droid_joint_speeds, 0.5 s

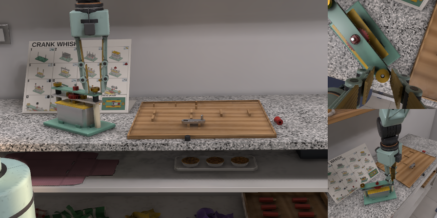R joints 68 12 130 0 39 -38, 219 -467 163, 0 1 -100, -50 -86 0, 37. Torso joints 49. Base. Camera -1131 209 492, 79 -55 -27, -58 -81 -3

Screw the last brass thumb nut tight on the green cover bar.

[-0.01, 0.00, 0.00, -0.01, 0.00, -1.55, 0.79, 0.000, 0.000, 0.000, 0.000]
